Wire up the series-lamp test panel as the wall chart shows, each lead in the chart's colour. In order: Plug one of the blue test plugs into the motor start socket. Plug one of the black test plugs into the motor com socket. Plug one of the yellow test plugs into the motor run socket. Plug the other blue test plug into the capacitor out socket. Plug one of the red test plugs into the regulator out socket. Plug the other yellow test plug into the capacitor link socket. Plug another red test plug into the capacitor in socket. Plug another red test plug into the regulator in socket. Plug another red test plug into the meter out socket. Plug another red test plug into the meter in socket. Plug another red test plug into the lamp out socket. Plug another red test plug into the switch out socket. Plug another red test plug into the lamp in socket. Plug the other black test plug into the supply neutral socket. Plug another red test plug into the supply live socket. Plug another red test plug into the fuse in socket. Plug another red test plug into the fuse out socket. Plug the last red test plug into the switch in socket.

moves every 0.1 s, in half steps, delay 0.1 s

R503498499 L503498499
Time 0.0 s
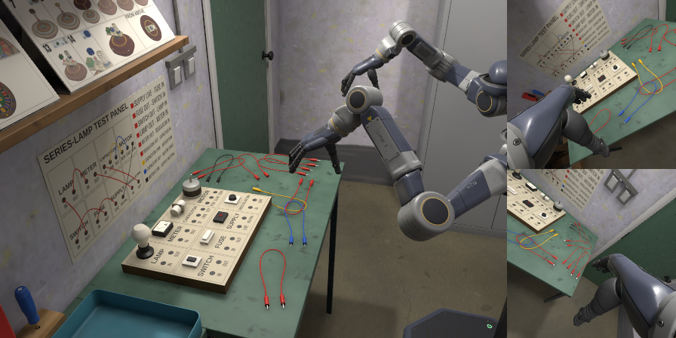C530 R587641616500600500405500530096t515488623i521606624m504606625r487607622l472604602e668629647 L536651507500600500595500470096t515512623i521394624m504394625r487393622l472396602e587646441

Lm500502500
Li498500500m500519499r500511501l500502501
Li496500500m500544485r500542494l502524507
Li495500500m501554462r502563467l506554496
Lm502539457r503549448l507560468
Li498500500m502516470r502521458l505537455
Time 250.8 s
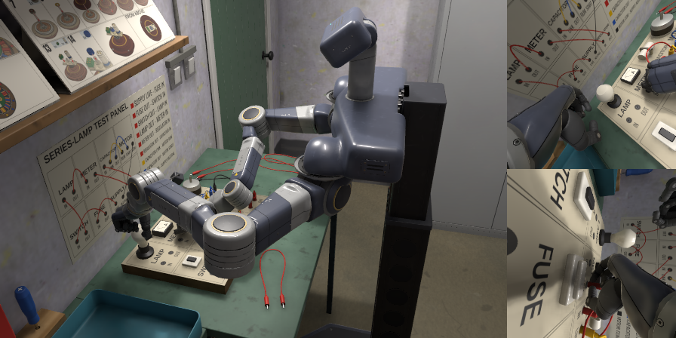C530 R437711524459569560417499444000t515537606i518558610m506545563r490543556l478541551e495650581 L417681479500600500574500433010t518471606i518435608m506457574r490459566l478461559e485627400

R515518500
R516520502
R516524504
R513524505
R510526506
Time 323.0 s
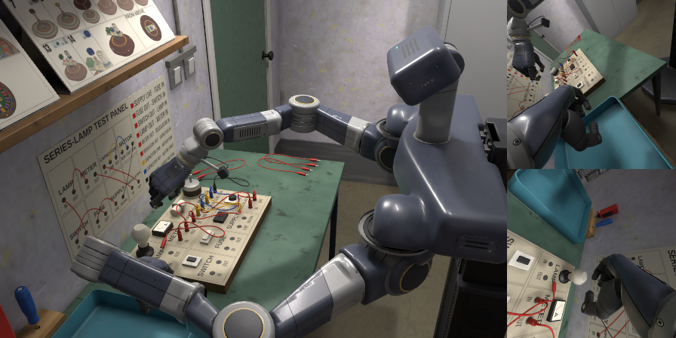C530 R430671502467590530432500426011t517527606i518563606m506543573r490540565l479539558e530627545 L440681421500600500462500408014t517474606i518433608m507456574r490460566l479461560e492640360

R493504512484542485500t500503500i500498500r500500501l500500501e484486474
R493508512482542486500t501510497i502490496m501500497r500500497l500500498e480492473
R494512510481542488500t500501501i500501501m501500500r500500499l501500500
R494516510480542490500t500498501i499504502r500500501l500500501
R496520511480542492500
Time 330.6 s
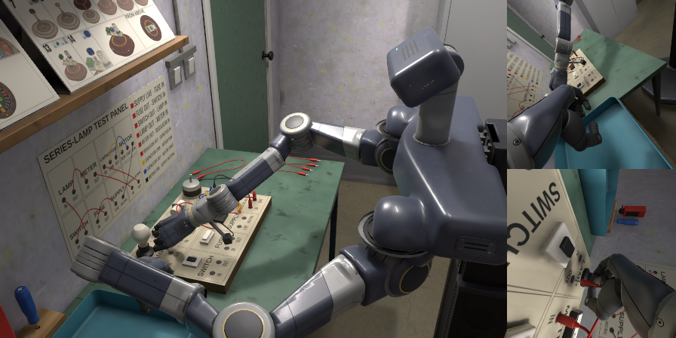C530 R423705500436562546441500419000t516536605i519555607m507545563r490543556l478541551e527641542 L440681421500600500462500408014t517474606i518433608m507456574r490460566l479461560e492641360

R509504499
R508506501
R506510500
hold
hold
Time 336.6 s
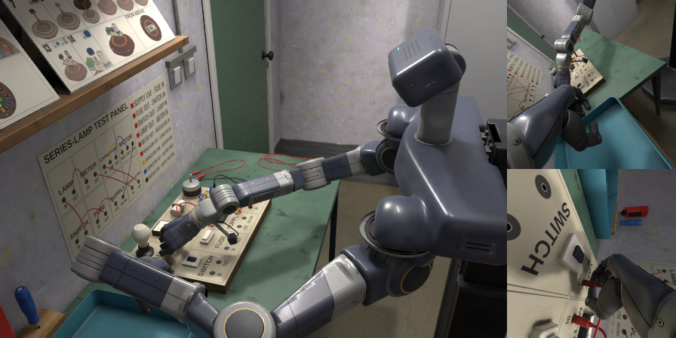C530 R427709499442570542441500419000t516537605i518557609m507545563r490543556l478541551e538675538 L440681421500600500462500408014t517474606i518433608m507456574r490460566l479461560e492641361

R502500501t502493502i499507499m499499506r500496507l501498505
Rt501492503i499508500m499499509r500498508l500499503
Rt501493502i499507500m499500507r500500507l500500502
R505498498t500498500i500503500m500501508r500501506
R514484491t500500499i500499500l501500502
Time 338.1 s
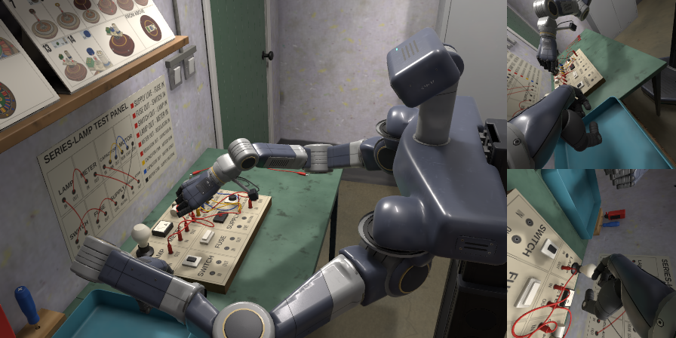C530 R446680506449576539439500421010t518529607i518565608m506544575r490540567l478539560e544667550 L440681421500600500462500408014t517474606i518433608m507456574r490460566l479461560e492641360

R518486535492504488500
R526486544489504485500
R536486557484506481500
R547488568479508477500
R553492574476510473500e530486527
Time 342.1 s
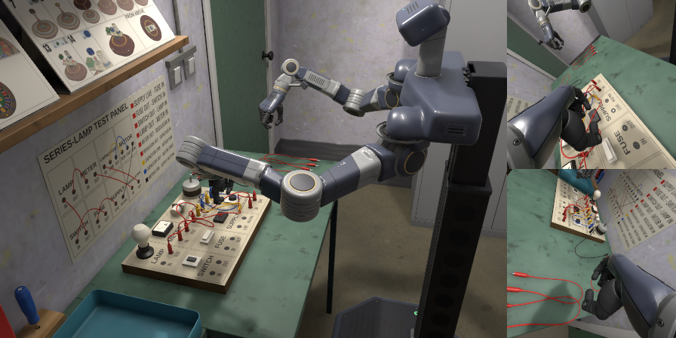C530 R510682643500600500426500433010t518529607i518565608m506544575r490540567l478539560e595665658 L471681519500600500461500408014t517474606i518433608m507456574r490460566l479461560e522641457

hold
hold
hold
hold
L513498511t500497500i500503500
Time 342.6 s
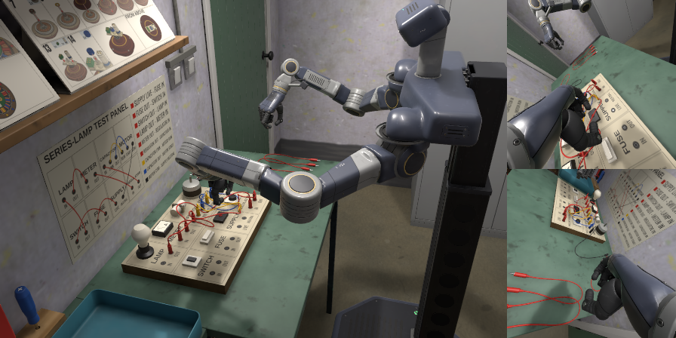C530 R510681642500600500426501433010t518529607i518565608m506544575r490540567l478539560e595665658 L470681518500600500461500408014t517474606i518433608m507456574r490460566l479461560e521641457

L525500525t500495499i500505499m500500499r500499499l500500499
L540504550500502500500t500497500i500502500m499500500r500499500l500499500
L553508579500504500500t501495498i501505498m500500499r500500499l500499499e495512513
L565512598500504500500t500500501i500499501m500500501r500500501l500500501e489508522
L568514606500504500500t500498499i500504499m500500499r500500499l500500499e486508529
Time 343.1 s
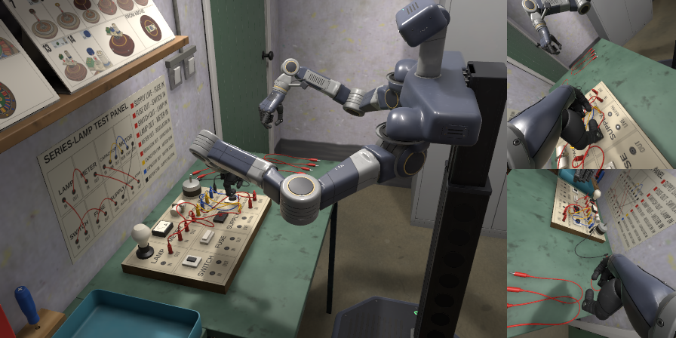C530 R510681642500600500426501433010t518529607i518565608m506544575r490540567l478539560e595665658 L482683535500600500459500409006t518468605i518438607m506456573r490460566l479461559e521643459

L569516609t500502501i500498501m500500501r500500501l500501500e483510538
L570518607500504500500t500502501i500498501e481514548
L568520606l500500501e480512557
L568520606502502501500e480510563
L569522604502502501500e481504566
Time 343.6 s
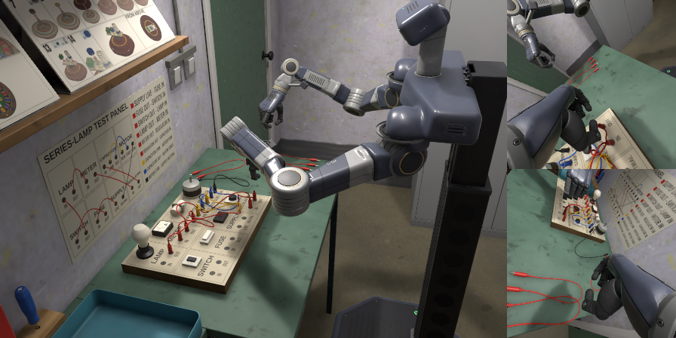C530 R510681642500600500426501433010t518529607i518565608m506544575r490540567l478539560e595665658 L500688564500600499456499410009t518470607i518436608m506456574r490460567l478461560e515645472

L569526604502504501500r500500499e483506575
L567526603l501500500e488510581
L565530603502502501500e492510585
L566534601502504501500e498512592
L563538598e505516597
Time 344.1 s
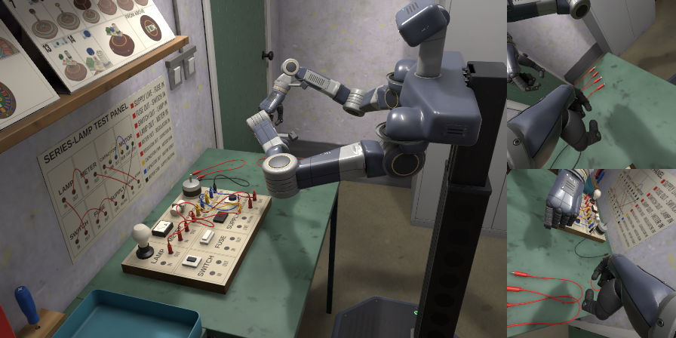C530 R510681642500600500426501433010t518529607i518565608m506544575r490540567l478539560e595665658 L518696593500600500453500412010t518471607i518436608m506456574r490460566l479461560e513647495

L560546594500502500500e513520593
L556554586e520524587
L544556569502502501500e522526571
L533556547e521528551
L517546524
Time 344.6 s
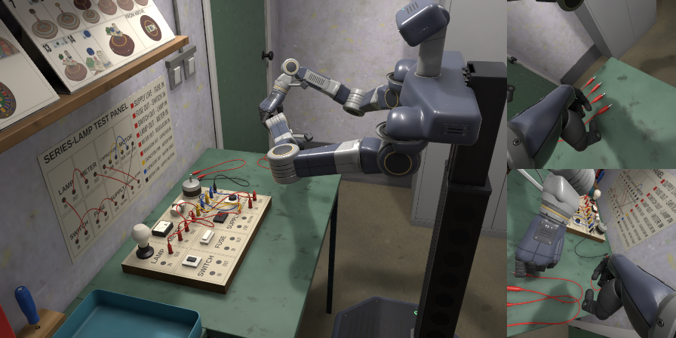C530 R510681642500600500426500433010t518529607i518565608m506544575r490540567l478539560e595666658 L532711615500600499451499413010t518471607i518436608m506456574r490460566l479461560e517653517

L507532509
L502516501
hold
hold
hold
hold
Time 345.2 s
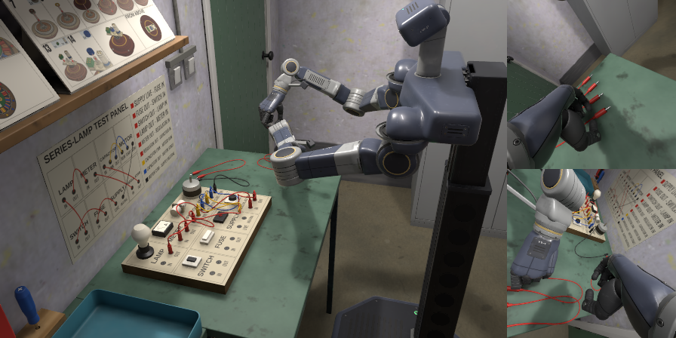C530 R510681642500600500426500433010t518529607i518565608m506544575r490540567l478539560e595665658 L533715616500600500452500412010t518471607i518436608m506456574r490460566l479461560e519655518

hold
L500496496
hold
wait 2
L507514503
L510528508
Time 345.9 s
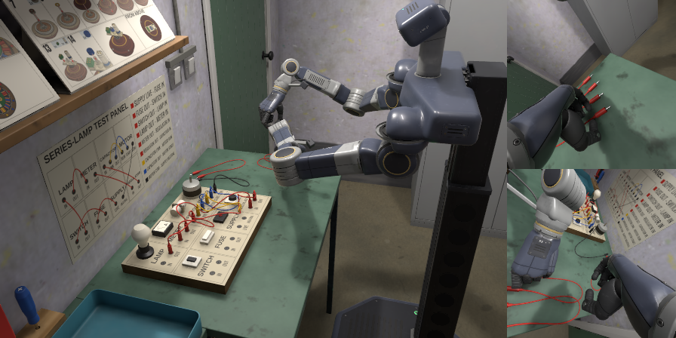C530 R510681642500600500426500433010t518529607i518565608m506544575r490540567l478539560e595665658 L533716616500600500452500412010t518471607i518436608m506456574r490460566l479461560e519656518

L509530506
L504526500
L501520496
L501514496
R501498496
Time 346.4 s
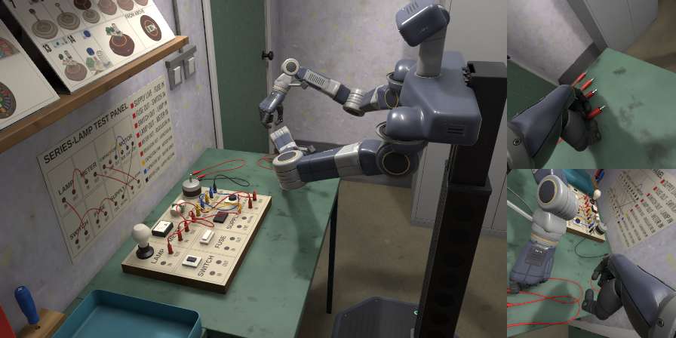C530 R510681642500600500426500433010t518529607i518565608m506544575r490540567l478539560e595665658 L534722618500600500452500412009t518471607i518436607m506456574r490460566l479461560e521660520

hold
hold
Lt500495500i500504501
hold
Li500505500
L500504496t500498500i500505500
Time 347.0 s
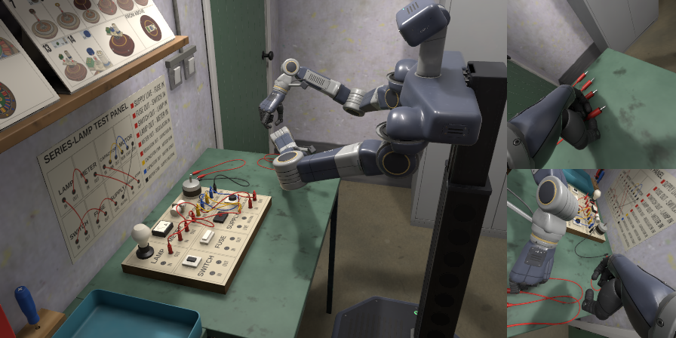C530 R510681642500600500426500433010t518529607i518565608m506544575r490540567l478539560e595666658 L534722618500600500452500412003t518466607i518440608m506456574r490460566l479461560e521660520

hold
Lt500502500i500500501
Lt501497497i501504497m500500499r500500499l500500499
Lt501491494i502509494m500500497r500500497l500500497
Lt501487493i502513493
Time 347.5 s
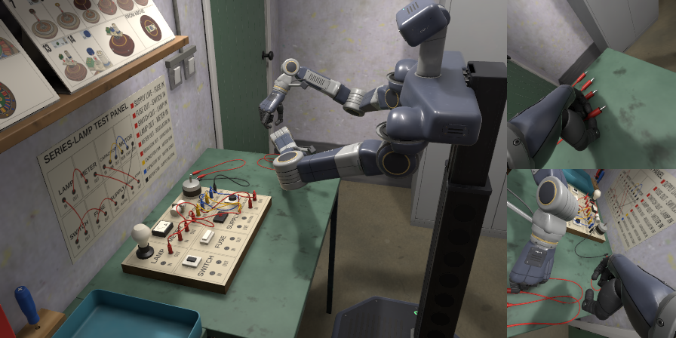C530 R510681642500600500426500433010t518529607i518565608m506544575r490540567l478539560e595666658 L534723618500600500452500412000t518465605i519443606m506456573r490460565l479461559e521660520

Li502511495m500500497r500500497l501500497
Lt501488495i499512495m500500497r500500497
Lt503487495m500500497l501499498
L500492496t504487494i499512493m500500497r500500497l500499498
L499476491m500500497l500500498e491482494
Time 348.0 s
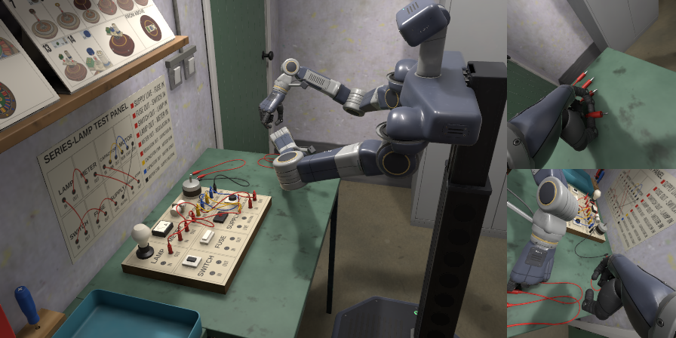C530 R510681642500600500426500433010t518529607i518565608m506544575r490540567l478539560e595665658 L534722617500600500452500412000t516463605i523444607m506456568r490460560l479460555e521660520

L497460475i499513492m500500497r500499497l500500498e483474472
L497448447e475472447
L501448421i503513492m500500497r500499498l500499498
L502454406502500501500
L505460399501500503500e484482404
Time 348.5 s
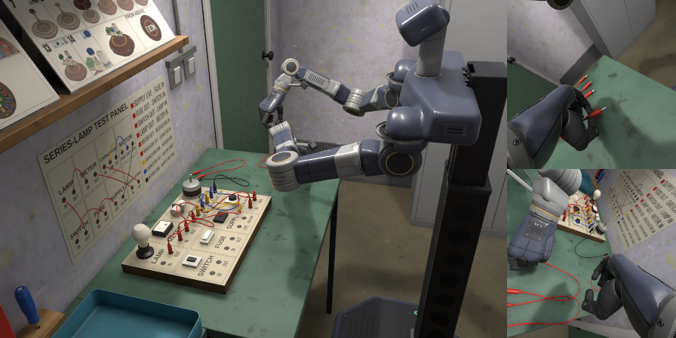C530 R510681642500600500426500433010t518529607i518565608m506544575r490540567l478539560e595665658 L533710602499600501452500412000t518464605i519444607m507456563r490459557l478459552e514653503

L505462394m500499499r499499499l500499499e491478398
L506464393501500503500e500482395
L504464390501500503500e511486390
L503466387500502504500r500498499e520486388
L501468387502502505500e532488390
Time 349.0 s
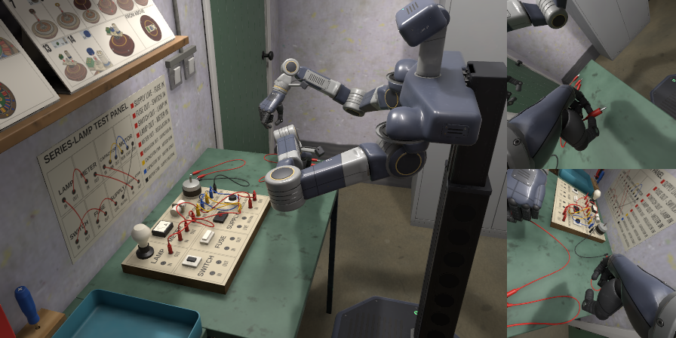C530 R510681642500600500426500433010t518529607i518565608m506544575r490540567l478539560e595666658 L534701573496600503452500412000t518464605i519444607m507455562r490458556l478458551e516648473

L501468389502502505500e543490390
L498470390503502508500e556492391
L495474393503502508500e567500395
L493476392503502508500e579502402
L490476393505502509500e590500406
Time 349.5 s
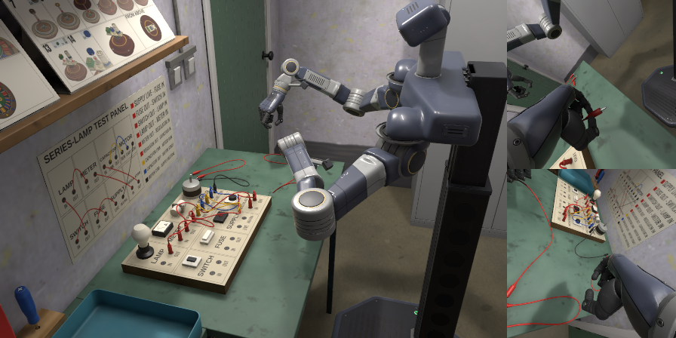C530 R510681642500600500426500433010t518529607i518565608m506544575r490540567l478539560e595665658 L532693543488599507451500413000t518464605i519444607m507455562r490457556l478458551e533647443

L488476394505502510500
L483478397506504511500
L475480398508504514500e605516445
L468482400508502514500e597512461
L459486402508502514500e584516473
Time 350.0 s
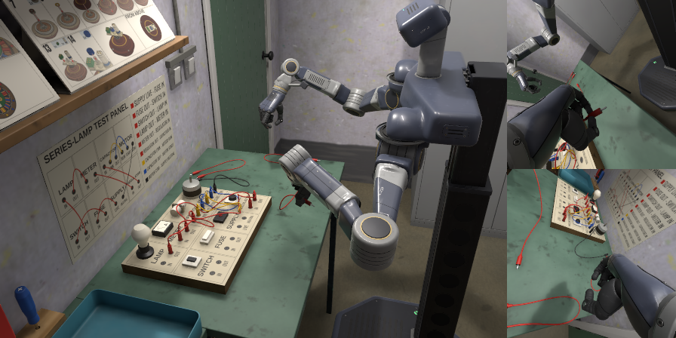C530 R510681642500600500426501433010t518529607i518565608m506544575r490540567l478539560e595665658 L526687516477596514449500414000t518464605i519444607m507455562r490457556l478458551e562650424

L450490408509504516500e566520485
L442494413510504519500e547522495
L432500422510504519500e525524501
L420506434512504520500e505522504
L409514452513504522500
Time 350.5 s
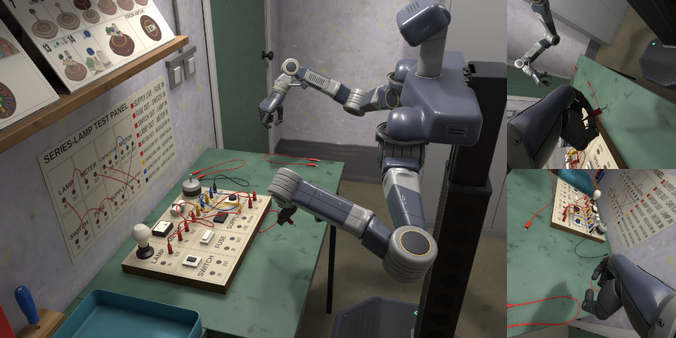C530 R510681642500600500426501433010t518529607i518565608m506544575r490540567l478539560e594665658 L508687494462589525446501416000t518464605i519444607m507455562r490457556l478458551e573657423

L400520471514502525500
L396528491514502525500e451534526
L395534506514504525500e443530529
L397536516515504523500e439532536
L401538523515504523500e439532541
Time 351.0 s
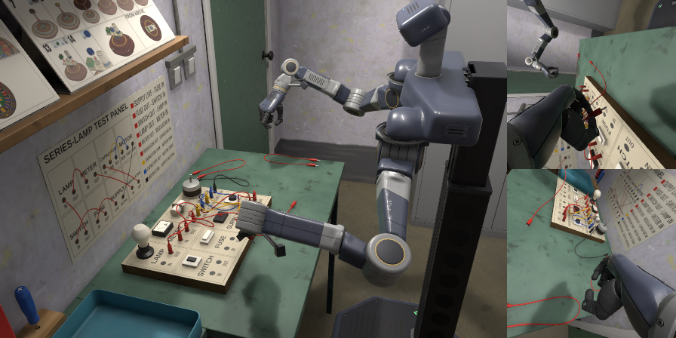C530 R510681642500600500426501433010t518529607i518565608m506544575r490540567l478539560e595666658 L479694493446575538443501418000t518464605i519444607m507455562r490457556l478458551e560666430

L410540521513502522500e445528543
L422538512512502520500e450522540
L440534500508500514500e459514533
L460528487505500509500e472506523
L478522480
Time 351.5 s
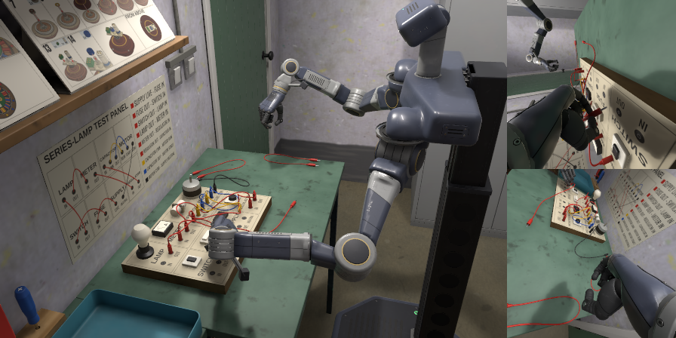C530 R510681642500600500426501433010t518529607i518565608m506544575r490540567l478539560e595665658 L459704494437562546441500419000t518464605i519444607m507455562r490457556l478458551e548671439

L491518484
L499512491
L501504496
hold
hold
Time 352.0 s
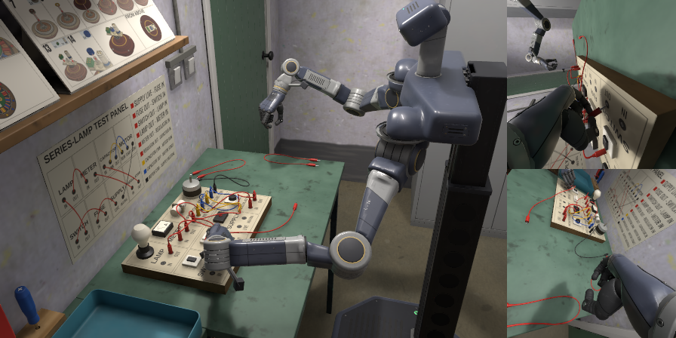C530 R510681642500600500426501433010t518529607i518565608m506544575r490540567l478539560e595665658 L458706492436562547441500419000t518464605i519444607m507455562r490457556l478458551e547671440

hold
L503496497
L506492496t503488494i503514491
L509492495
L509496495
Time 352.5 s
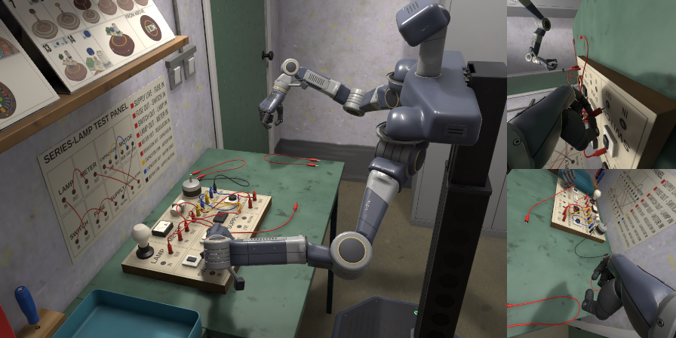C530 R510681642500600500426501433010t518529607i518565608m506544575r490540567l478539560e595665658 L458705491436562546441500419000t519464606i519444607m507455562r490457556l478458551e548671440

L508500497
L505504498
L504504495
L505504493
L504504495
